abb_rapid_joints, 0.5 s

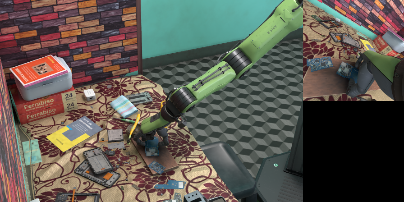R joints 30 34 59 -71 55, 557 -547 16, 0 0 -100, 38 -92 0, 27, tips 17 18 107, 17 76 108, 6 44 67, -10 40 59. Torso joints 655. Camera 1611 -29 1099, -72 -35 -60, -43 90 -1
MoveAbsJ [29.7,34.4,59.4,-70.7,54.9], vmax, fine, tool0;
g_MoveTo 26.7;
Set_thumb [16.6,18.2,106.7];
Set_index [16.9,75.7,107.5];
Set_middle [6.2,44.1,67.3];
Set_ring [-9.8,40.4,59.3];
Set_torso [655.4];

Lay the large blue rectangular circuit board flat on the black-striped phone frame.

MoveAbsJ [29.6,39.2,66.7,-86.4,62.7], vmax, fine, tool0;
g_MoveTo 11.6;
Set_thumb [16.5,22.3,105.9];
Set_index [17.4,71.8,106.6];
Set_middle [6.3,44.1,64.2];
Set_ring [-9.9,41.5,57.9];
